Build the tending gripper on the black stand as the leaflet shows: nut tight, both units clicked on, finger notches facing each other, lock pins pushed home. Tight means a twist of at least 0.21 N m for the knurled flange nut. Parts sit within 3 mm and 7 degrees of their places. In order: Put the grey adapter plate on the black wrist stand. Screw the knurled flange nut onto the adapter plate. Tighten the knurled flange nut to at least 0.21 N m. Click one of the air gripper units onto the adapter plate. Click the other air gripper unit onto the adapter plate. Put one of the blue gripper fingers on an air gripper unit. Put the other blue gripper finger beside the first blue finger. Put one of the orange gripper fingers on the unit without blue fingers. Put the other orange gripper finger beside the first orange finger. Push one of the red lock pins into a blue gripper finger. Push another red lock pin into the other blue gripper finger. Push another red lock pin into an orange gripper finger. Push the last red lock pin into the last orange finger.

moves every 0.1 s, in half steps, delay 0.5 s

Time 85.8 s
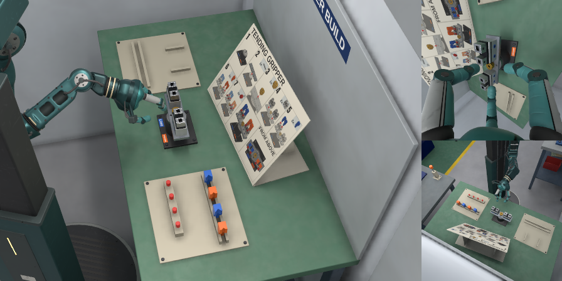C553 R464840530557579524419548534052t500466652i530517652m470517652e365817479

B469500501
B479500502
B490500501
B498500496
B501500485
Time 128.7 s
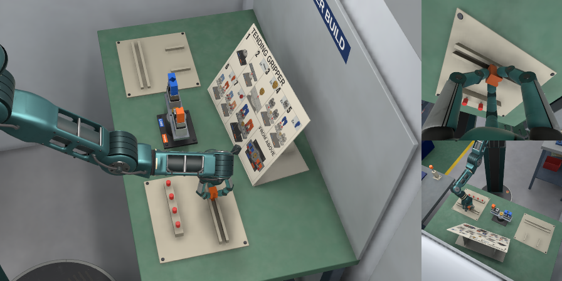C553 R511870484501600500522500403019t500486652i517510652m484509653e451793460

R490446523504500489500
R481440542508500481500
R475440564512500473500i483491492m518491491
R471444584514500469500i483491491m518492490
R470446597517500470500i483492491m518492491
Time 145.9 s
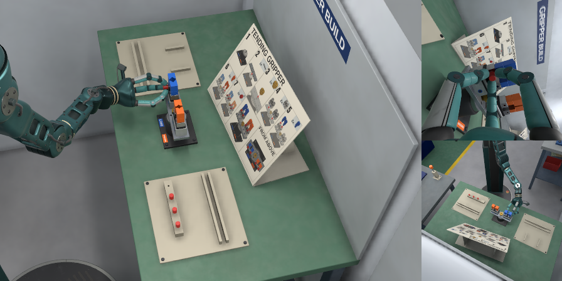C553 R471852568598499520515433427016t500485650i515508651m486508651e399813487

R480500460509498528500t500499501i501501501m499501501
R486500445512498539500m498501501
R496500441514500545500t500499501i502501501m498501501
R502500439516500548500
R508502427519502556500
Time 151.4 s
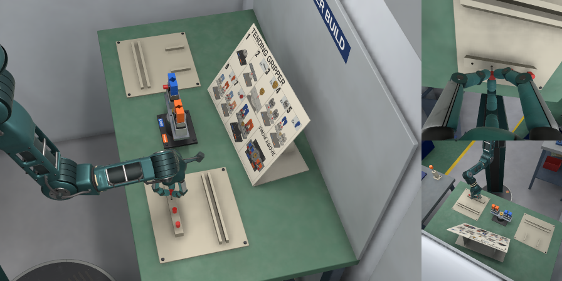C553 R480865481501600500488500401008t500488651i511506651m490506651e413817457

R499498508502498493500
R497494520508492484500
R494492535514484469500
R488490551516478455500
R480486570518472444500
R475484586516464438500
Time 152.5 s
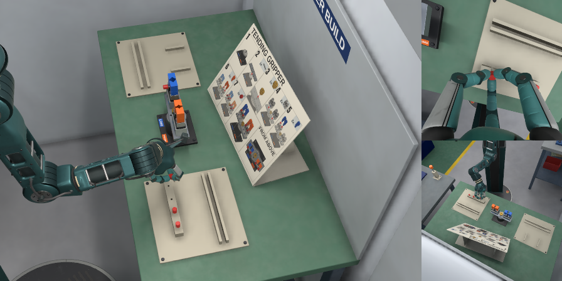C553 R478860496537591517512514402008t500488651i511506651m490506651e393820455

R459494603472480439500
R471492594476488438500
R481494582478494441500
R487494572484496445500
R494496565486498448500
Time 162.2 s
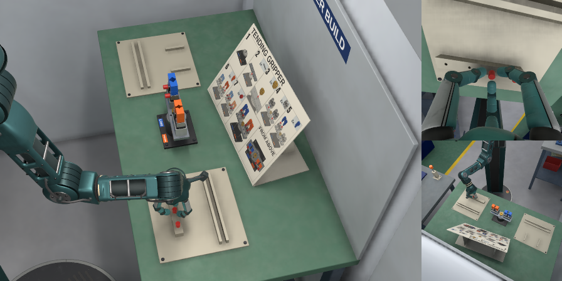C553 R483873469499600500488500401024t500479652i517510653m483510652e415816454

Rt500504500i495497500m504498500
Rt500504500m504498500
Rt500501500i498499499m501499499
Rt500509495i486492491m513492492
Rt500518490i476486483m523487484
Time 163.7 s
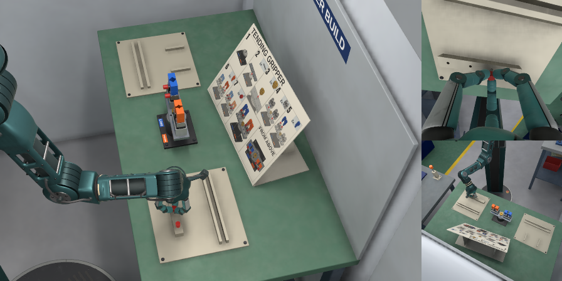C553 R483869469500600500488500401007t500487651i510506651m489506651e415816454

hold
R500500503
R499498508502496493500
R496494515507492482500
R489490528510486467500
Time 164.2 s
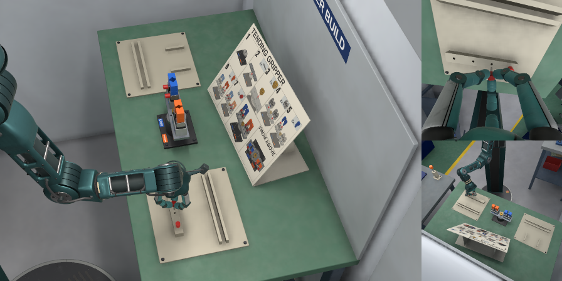C553 R483864469500600500488500401007t500487651i510506651m489506651e415816454

R484486542512480456500
R477482560511474444500
R469482573510468437500
R462482586502464439500
R456482595492462443500
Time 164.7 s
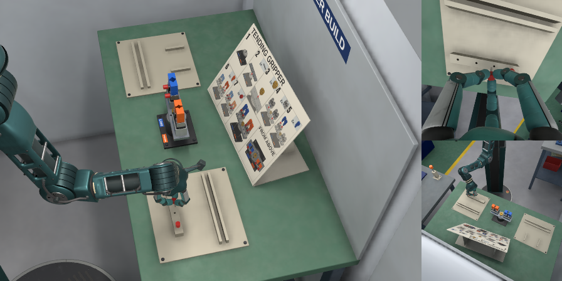C553 R482862473513599505494506400007t500487651i510506651m489506651e409818454

R453484600485464446500
R452488603477468450500
R458492604472472449500
R467496600471478444500
R477498590476484441500
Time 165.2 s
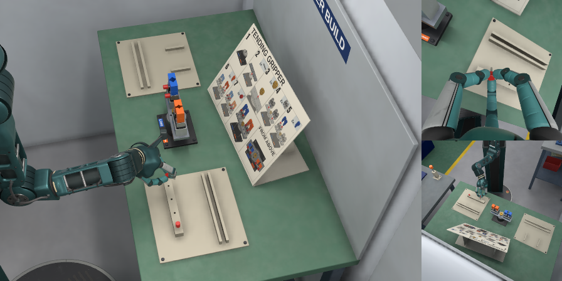C553 R474856497562576520532499405007t500487651i510506651m489506651e382820453

R484498579480488443500
R490498570482492446500
R498498561484494449500
R502500553488496454500
R508500541491498464500
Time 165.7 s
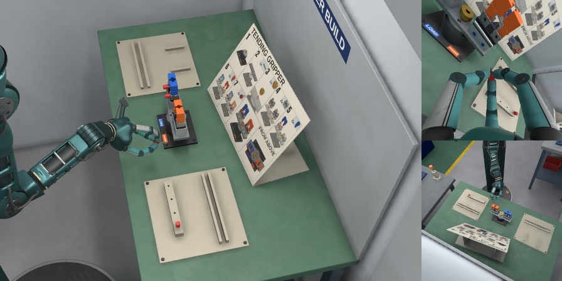C553 R466854521587545519539460417007t500487651i510506651m489506651e381819444

R512498529495500476500
R514500515496500488500
R511500504
hold
hold
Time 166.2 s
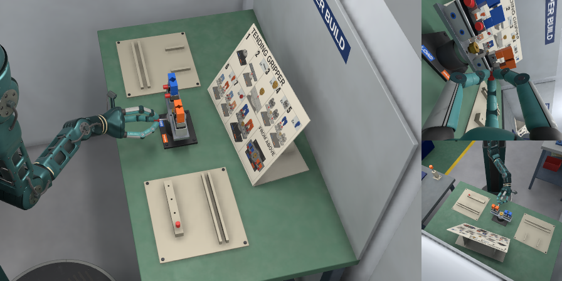C553 R466852537598506520519435426007t500487651i510506651m489506651e389820454

hold
hold
hold
R503500500
R506500501
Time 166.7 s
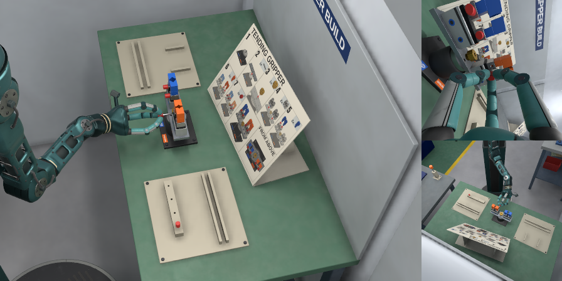C553 R468852539598501520515433427007t500487651i510506651m489506651e390820457

R508500501502500499500
R508500501
R508500501
R511500502
R511500502
R511500502
R511500502
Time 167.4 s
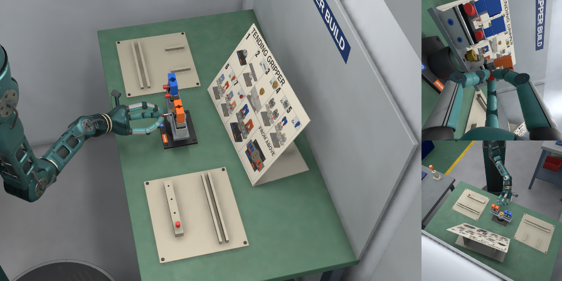C553 R470852539598500520515433427007t500487651i510506651m489506651e390820458

R512500503
R510500503
R510500503
R511500502
R511500502
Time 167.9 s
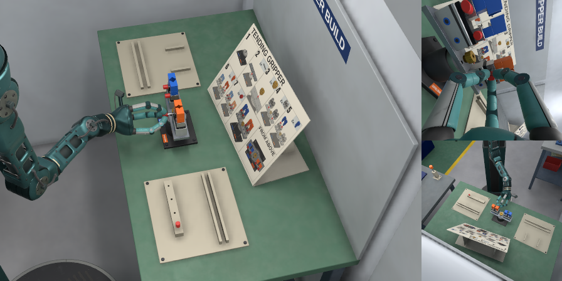C553 R473852540598500520515433427007t500487651i510506651m489506651e391820459

R510500503
R510500503
R508500501
hold
hold
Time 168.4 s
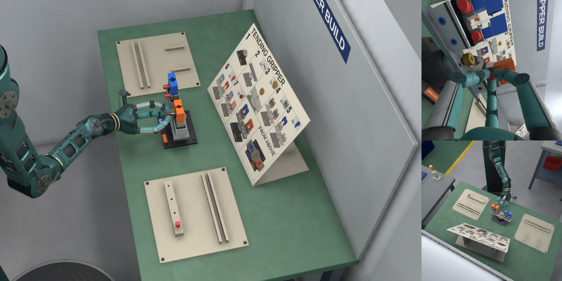C553 R475852540598500520515433427007t500487651i510506651m489506651e392820461

Rt500520488i474485480m526484480
Rt500510495i487492492m514492492
Rt500499500i499500500m501500500
Ri501500500m499500500
Rt500499500i501501500m499501500
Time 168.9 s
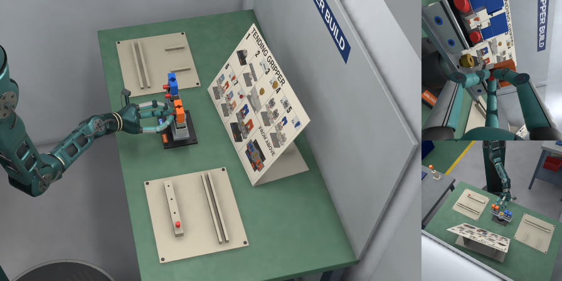C553 R477852541598500520515433427007t500487651i510506651m489506651e393820461

Rt500499500i501501500m499501500
Rt500497500i502501500m498501500
Rt500496500i502501499m498501499
Rt500495500
hold
Rt500496501
Rt500497502
R497500500t500497502
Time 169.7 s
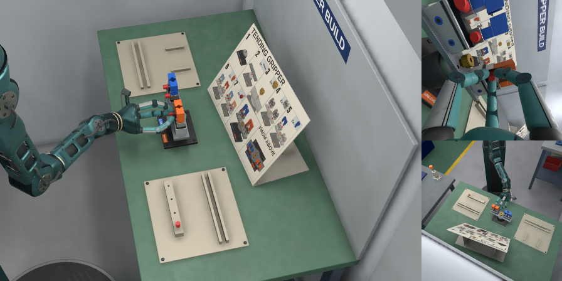C553 R477852541598500520515433427014t500485650i513507652m486508652e393820461

R489500496500500503500
R482502489500500507500
R477500472504502519500t500501500i501501500
R477502452508502534500t500501500i503502501m498501501
R484502439512504546500t500500501
R493502430515506554500m498501501
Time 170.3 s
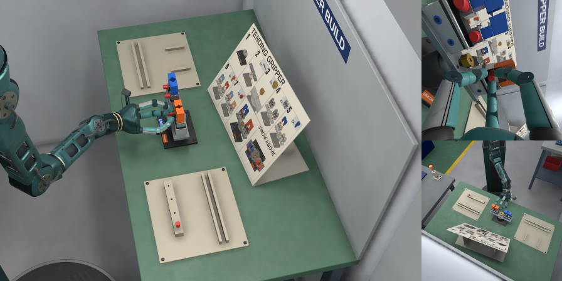C553 R476852540598501520515433427018t500481651i514508651m485509651e392820460

R499504426516508558500
R507506412520512563500
R512506399525516564500
R519506388528520557500
R527508385528526547500
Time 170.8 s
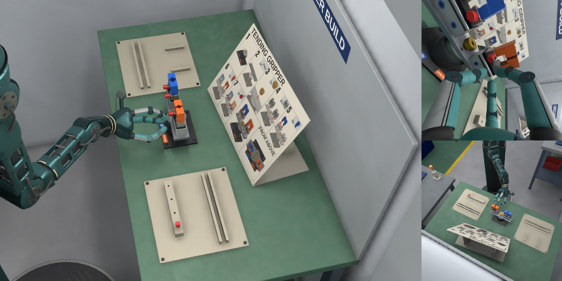C553 R471853529594528518531446422022t500480652i516509652m484509652e385820449

R533510383525532536500
R533514380520536527500
R529516378516540521500
R524514382512542519500
R517514395505540516500
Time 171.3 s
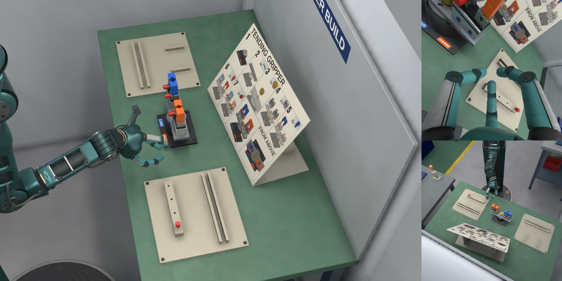C553 R473855502569570520540486409022t500480652i517510652m483510652e379819451

R513512410499536516500
R508510437498526511500
R503508460498516507500
R501504482498508504500
R501500494498504501500
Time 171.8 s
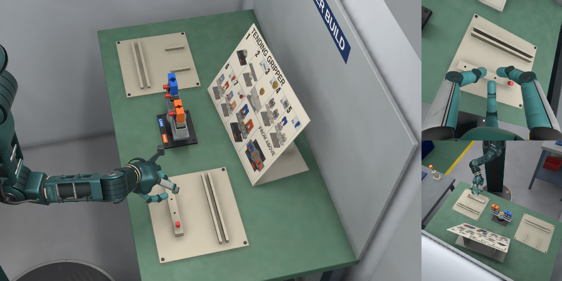C553 R480859468557581511505510401022t500480652i517510652m483510652e383820455

hold
hold
R504506499498500511500
R510510500500500523500
R518516501499500538500
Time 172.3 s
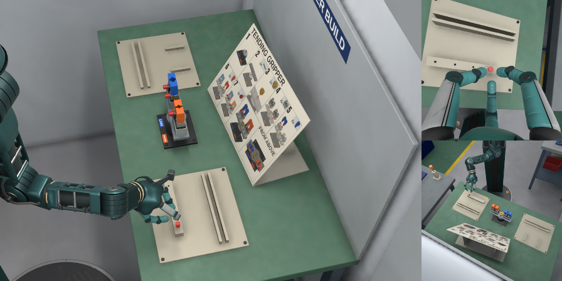C553 R481860457553585503491509401022t500480652i517510652m483510652e385820455

R523524500498500551500
R524528499498500554500
R522528499497500550500
R513528500496500535500
R506526501497500520500
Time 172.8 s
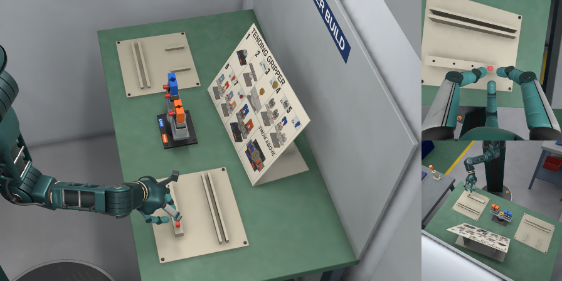C553 R482862458543590502490507401022t500480652i517510652m483510652e395820453

R501522502500500507500
R501514502501500502500
R500508500
hold
hold
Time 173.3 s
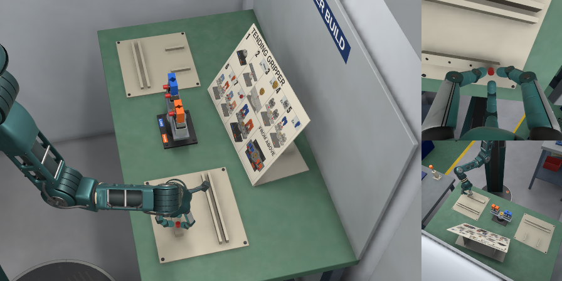C553 R486871457501600499488499401023t500480652i517510652m483510652e418815450

hold
Rt500503500i499499500m501499500
Rt500505500i497498500m503498500
Rt500505500
Rt500505500i497498500m503498500
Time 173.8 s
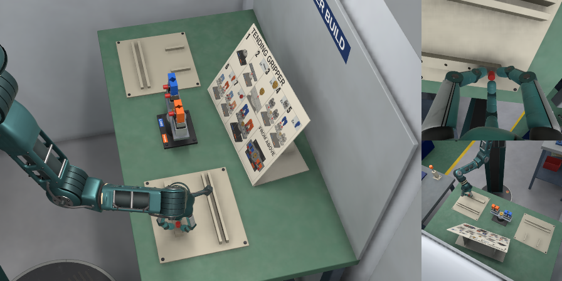C553 R486873457500600500488500401023t500480652i517510652m483510652e419815450

Ri496498500m503498500
Rm503498500
Rt500508496i491495495m509495495
Rt500515491i482490488m518489488
Rt500517490i480489486m520488486
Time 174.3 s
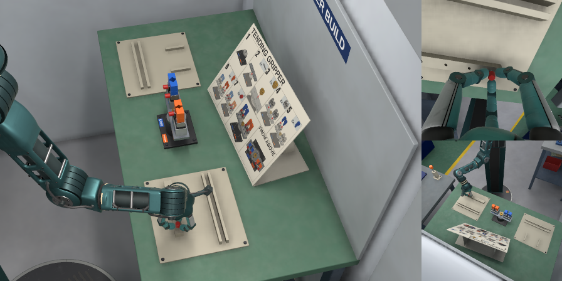C553 R486873458500600500488500401014t500486652i514508652m486508652e418815450

R500496500t500515492i482490488m519489488
R500492500t500515491i481489487m520489486
R500484500t500516491m521488486
R500476500t500516490i480488486m521488485
R500470500
R500468500t500517490i479488485m522487484
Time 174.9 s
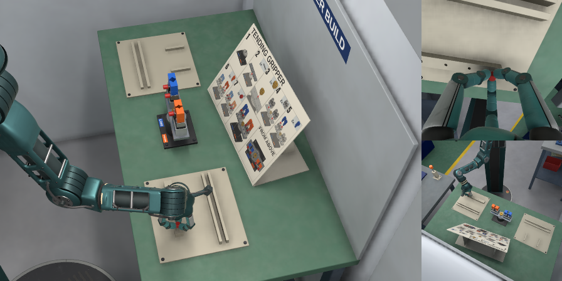C553 R486873458500600500488500401008t500489651i511506651m488507651e418815450

R500476500t500518489i478487484m523486483
R500484500t500519489i477487483m524486482
R500492500
hold
hold
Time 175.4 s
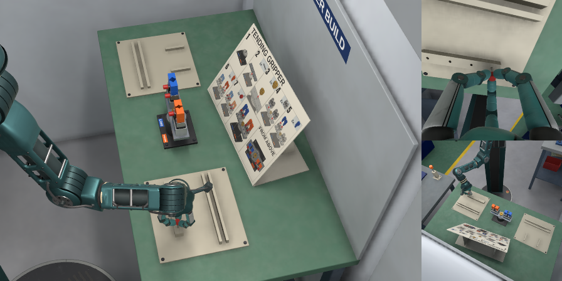C553 R486867458500600500488500401008t500489651i511506651m489507651e419815450

R499496508502498493500
R496494518504494482500
R490492533508486467500
R486488548510478453500
R477484570507472442500
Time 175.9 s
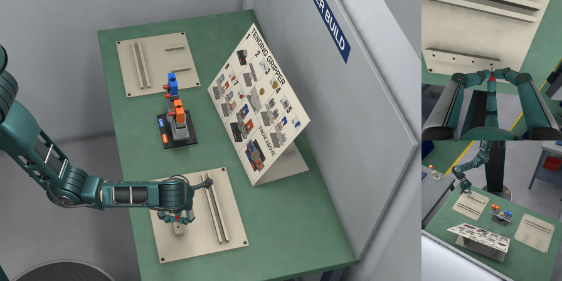C553 R486864457500600500488500401008t500489651i511506651m489507651e419814450

R469484586505468436500
R462486596497466440500
R457488602489466446500
R451488609482466453500
R450492610475468456500
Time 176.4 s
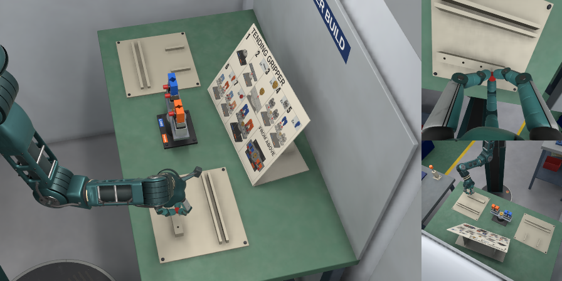C553 R484861469534594508506507400008t500489651i511506651m489507651e400819453

R456494608472472453500
R462494603473476448500
R473494590477482442500
R480496577479486438500
R489496566482488443500
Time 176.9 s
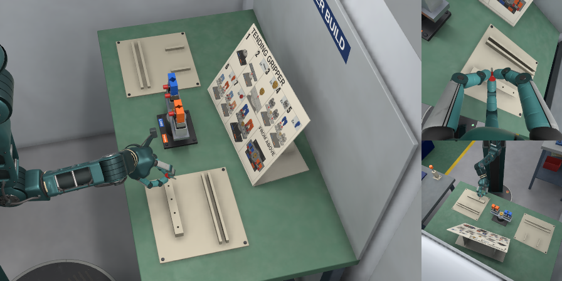C553 R474857495568571515534488407008t500489651i511506651m489507651e377819450

R498496557487492450500
R505496546491494454500
R509496536492494463500
R512498526494498475500
R514498515496500485500
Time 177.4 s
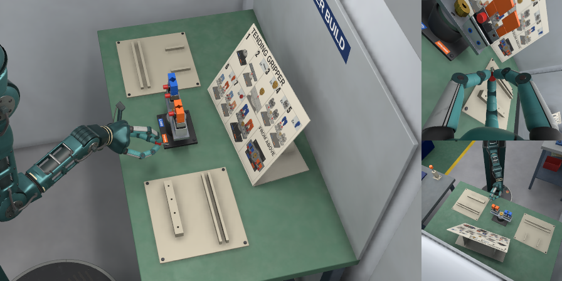C553 R467854519594531516531447421008t500489651i511506651m489507651e382819443

R512498506
hold
hold
hold
hold
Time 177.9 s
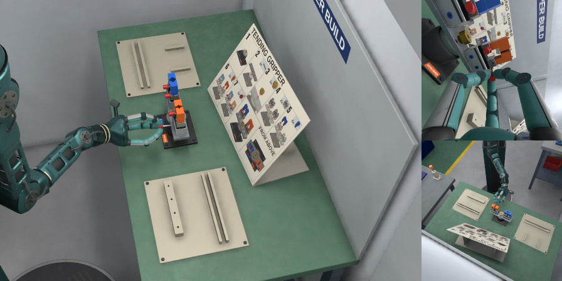C553 R469852530598500518513433427008t500489651i511506651m489507651e387820451

R503500500
R504502502500498500500
R507500502
R508500501
R510500503
R511500502
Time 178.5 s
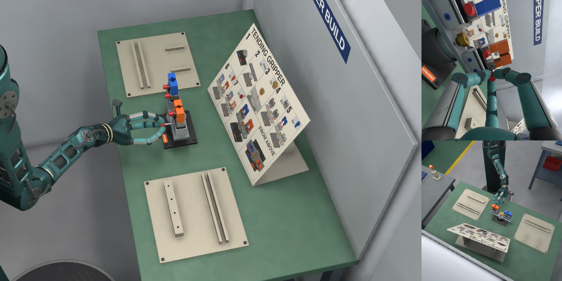C553 R471852530598499518513433427008t500489651i511506651m489507651e387820451

R511500502
R510500503m524485482
R508500501
R508500501
R511500502
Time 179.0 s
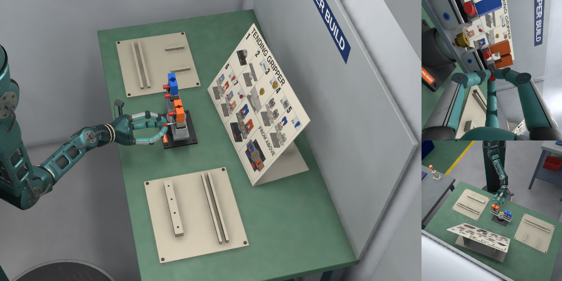C553 R473852531598499519513433427008t500489651i511506651m489507651e388820452

R511500502
R510500503
R510500503
R511500502
R510500500m524485482
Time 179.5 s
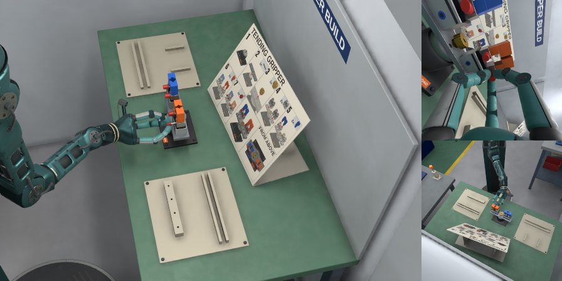C553 R476852531598499519513433427008t500489651i511506651m489507651e389820454

R507500502m524485482
R506500501m524485481
Rm524485481
Rm524485481
Rm524485481
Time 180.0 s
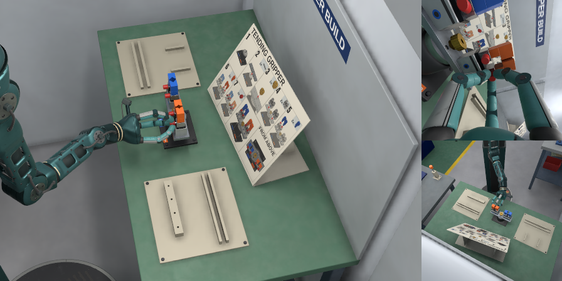C553 R478852532598499519513433427008t500489651i511506651m489507651e390820455

Rm524484481
R503500500m524484481
Rm524484481
Rm524484481
Rm524484481
R500500500m524484481
Rm524484481
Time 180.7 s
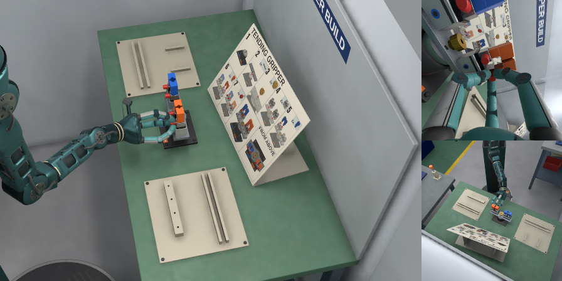C553 R478852532598499519514433427007t500489651i511506651m489506651e390820456

Rm524484481
Rm524484481
Rt500513493i483490489m518488488
Rt500504498i495497497m506496497
Rt500499500i501500500m499500500
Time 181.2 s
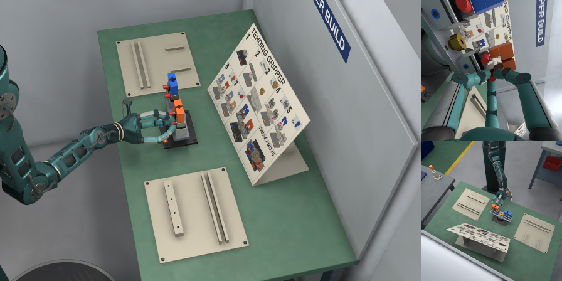C553 R478852532598499519513433427007t500489651i511506651m489506651e390820455

Rt500499500
Rt500498500i501501500m499501500
Rt500498500i502501500m499501500
Rt500496500i503502500m497501500
Rt500496500m498501499
Rt500496500i501500500
Rm501500500
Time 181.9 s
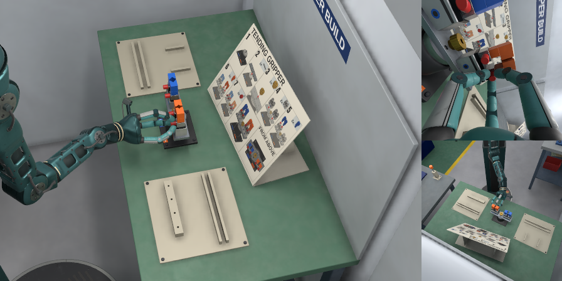C553 R478852532598499519513433427012t500488651i513507651m487508652e390820455

hold
hold
R498502501
R489502498
R476500495t500499501
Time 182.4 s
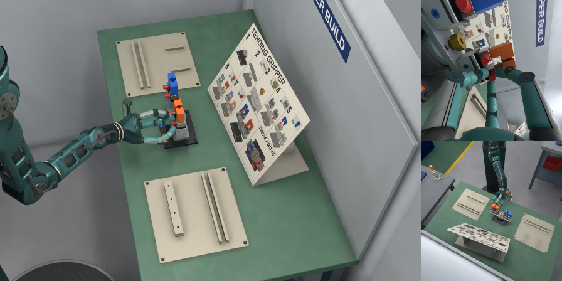C553 R478852532598499519513433427018t500484651i515509651m485509651e390820455

R467500492t500499501m499501500
R464498492t500498501i501501501m498501501
R472500493i502501501m498501501
R482500496i502501501m498501501
hold
hold
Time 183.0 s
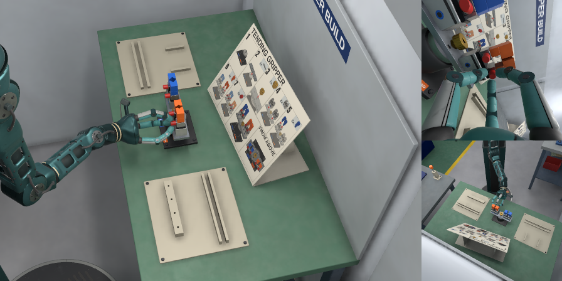C553 R475852531598499519513433427018t500482651i515509651m485508651e388820453

R500500500501500502500t500499500i501501500
R498498497500500507500t500493500i506503500m494503500
R495496494499500516500t500488500i510506500m489506500
R493494490499498526500t500484500i514508500m486508500
R490494490501496534500t500483500i516509500m485509500
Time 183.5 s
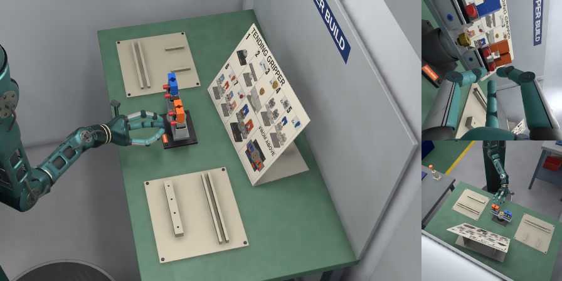C553 R469852530598499519513433427022t500480652i517510652m483510652e387820450

R489492488501496544500t500483500i516509500m484509500
R488488484504494555500t500489500
R488482481506492561500
R490478477508490564500
R494468472514490562500
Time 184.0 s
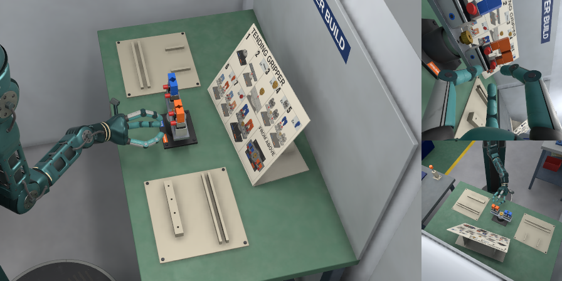C553 R468852528597514520524436427050t500465652i528516652m472516652e385820447

R496454465521492554500
R496446461522494543500
R491446462522496529500
R489452466516500515500
R490466477509504506500
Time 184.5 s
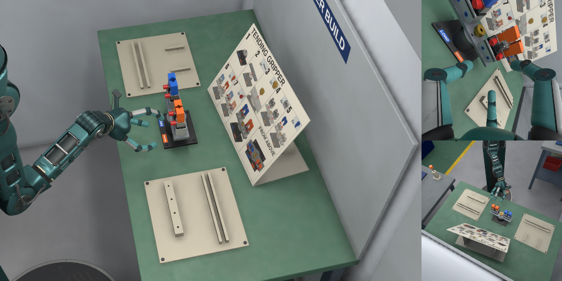C553 R464848523575560529558463427080t500452652i541524652m458524652e384820450

R492480489504504502500
hold
hold
hold
hold
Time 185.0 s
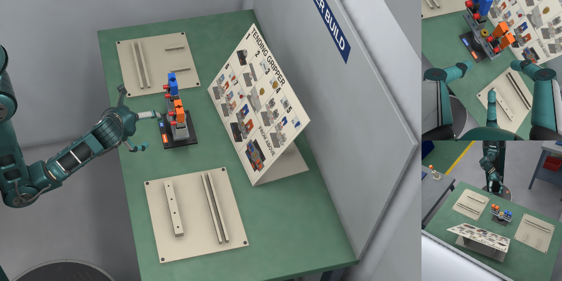C553 R461835514554571545568495427080t500452652i542524652m458524652e385820453

hold
hold
hold
hold
hold
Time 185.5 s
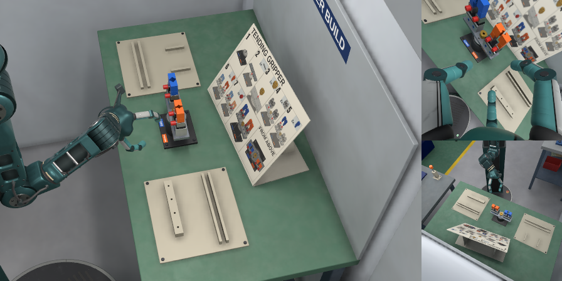C553 R460833513554571545567496426080t500452652i542524652m458524652e385820453

hold
hold
hold
hold
hold
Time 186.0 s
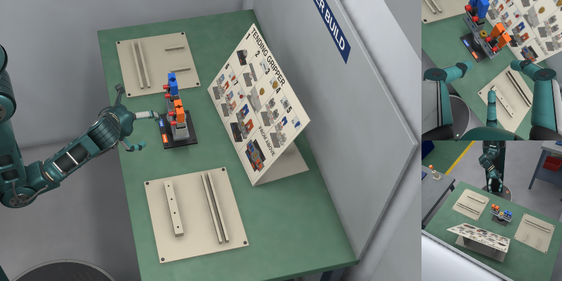C553 R460833513554571545567496426080t500452652i542524652m458524652e385820453

hold
hold
hold
hold
hold
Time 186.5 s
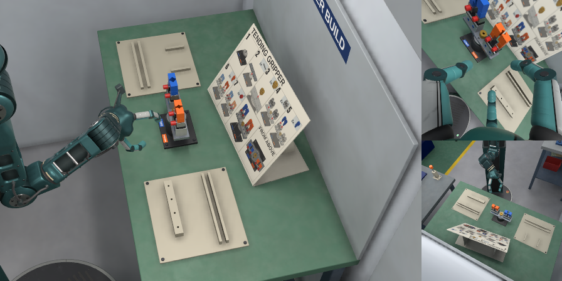C553 R460833513554571545567496426080t500452652i542524652m458524652e385820453

done
